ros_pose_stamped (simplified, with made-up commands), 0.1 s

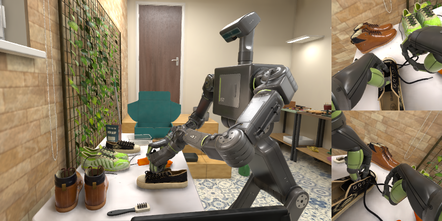R 423 -132 73, 37 30 -88, 92 1 39, 0, tips 17 36 106, 20 49 108, 7 44 67, -10 42 59, -22 40 54. L 416 -52 63, -2 -28 -96, -100 6 1, 6, tips 15 -31 125, 15 -61 126, 6 -44 74, -10 -41 66, -21 -39 60. Base. Camera 643 811 467, -29 -95 -13, -96 29 2
right_pose: {position: {x: 0.4233, y: -0.1319, z: 0.0734}, orientation: {x: 0.661, y: 0.709, z: 0.242, w: 0.036}}
right_gripper: {position: 0.0000}
right_thumb: {thumb_x: 0.0168, thumb_y: 0.0358, thumb_z: 0.1065}
right_index: {index_x: 0.0200, index_y: 0.0492, index_z: 0.1083}
right_middle: {middle_x: 0.0066, middle_y: 0.0440, middle_z: 0.0666}
right_ring: {ring_x: -0.0104, ring_y: 0.0418, ring_z: 0.0590}
right_little: {little_x: -0.0218, little_y: 0.0403, little_z: 0.0539}
left_pose: {position: {x: 0.4157, y: -0.0522, z: 0.0635}, orientation: {x: 0.680, y: -0.720, z: 0.094, w: 0.104}}
left_gripper: {position: 0.0063}
left_thumb: {thumb_x: 0.0151, thumb_y: -0.0309, thumb_z: 0.1251}
left_index: {index_x: 0.0154, index_y: -0.0609, index_z: 0.1255}
left_middle: {middle_x: 0.0063, middle_y: -0.0436, middle_z: 0.0741}
left_ring: {ring_x: -0.0096, ring_y: -0.0406, ring_z: 0.0663}
left_little: {little_x: -0.0211, little_y: -0.0391, little_z: 0.0597}
base: {forward: 0.0000, left: 0.0000, turn_left: 0.000}

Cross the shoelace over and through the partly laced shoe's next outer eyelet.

right_pose: {position: {x: 0.4244, y: -0.1286, z: 0.0746}, orientation: {x: 0.662, y: 0.709, z: 0.242, w: 0.036}}
right_thumb: {thumb_x: 0.0179, thumb_y: 0.0400, thumb_z: 0.1045}
right_index: {index_x: 0.0205, index_y: 0.0446, index_z: 0.1048}
right_middle: {middle_x: 0.0066, middle_y: 0.0440, middle_z: 0.0667}
right_ring: {ring_x: -0.0105, ring_y: 0.0418, ring_z: 0.0588}
right_little: {little_x: -0.0214, little_y: 0.0403, little_z: 0.0542}
left_pose: {position: {x: 0.4157, y: -0.0523, z: 0.0629}, orientation: {x: 0.680, y: -0.720, z: 0.095, w: 0.104}}
left_gripper: {position: 0.0082}
left_thumb: {thumb_x: 0.0157, thumb_y: -0.0305, thumb_z: 0.1254}
left_index: {index_x: 0.0149, index_y: -0.0632, index_z: 0.1259}
left_middle: {middle_x: 0.0063, middle_y: -0.0435, middle_z: 0.0741}
left_ring: {ring_x: -0.0096, ring_y: -0.0407, ring_z: 0.0659}
left_little: {little_x: -0.0210, little_y: -0.0391, little_z: 0.0597}
base: {forward: -0.0002, left: -0.0001, turn_left: 0.000}
